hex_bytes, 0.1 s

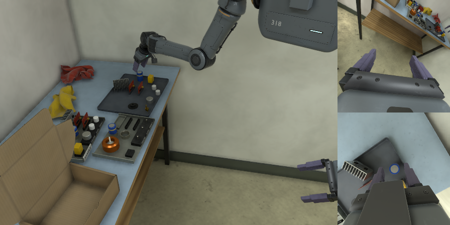R -196 829 1546, -33 91 25, 62 1 79, 57. L 395 767 638, -81 52 28, 15 -29 95, 94. Base. Camera 921, -2 60 80, 100 4 0

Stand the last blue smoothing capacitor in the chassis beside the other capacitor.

80080080080080080065A800800800800800800000800800800
